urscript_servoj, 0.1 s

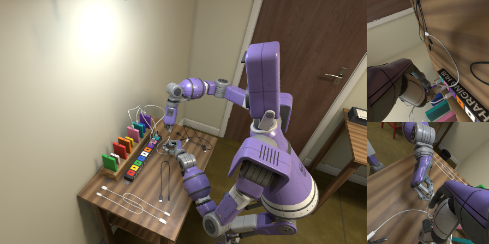R joints 108 34 -74 87 96 -84 -48, 525 -95 177, 5 -25 -97, -15 95 -26, 16, tips 17 25 106, 17 69 107, 6 44 74, -10 40 66. L joints 37 20 -34 117 22 -40 -85, 527 -5 106, 96 -5 -29, 9 99 13, 0, tips 21 -42 123, 20 -58 127, 5 -48 122, -10 -43 56. Torso joints 398. Base. Camera 178 768 1049, 24 -71 -66, -92 -38 8
servoj([1.8775, 0.5966, -1.2968, 1.5130, 1.6775, -1.4583, -0.8391]) # right
rq_move(213) # right
set_thumb([0.017, 0.025, 0.106]) # right
set_index([0.017, 0.069, 0.107]) # right
set_middle([0.006, 0.044, 0.074]) # right
set_ring([-0.010, 0.040, 0.066]) # right
servoj([0.6529, 0.3431, -0.5913, 2.0488, 0.3902, -0.6960, -1.4900]) # left
rq_move(255) # left
set_thumb([0.021, -0.042, 0.123]) # left
set_index([0.020, -0.058, 0.127]) # left
set_middle([0.005, -0.048, 0.122]) # left
set_ring([-0.010, -0.043, 0.056]) # left
set_torso([0.398])
set_base([0.000, 0.000, 0.0000])

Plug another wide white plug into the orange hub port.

servoj([1.9280, 0.4415, -1.3160, 1.3796, 1.6635, -1.5299, -0.9059]) # right
rq_move(212) # right
set_thumb([0.017, 0.025, 0.107]) # right
set_index([0.017, 0.070, 0.108]) # right
set_ring([-0.010, 0.041, 0.065]) # right
servoj([0.6957, 0.4202, -0.6899, 2.0615, 0.3265, -0.6572, -1.6227]) # left
set_thumb([0.020, -0.071, 0.108]) # left
set_index([0.020, -0.036, 0.117]) # left
set_middle([0.005, -0.041, 0.117]) # left
set_base([0.000, 0.000, -0.0001])
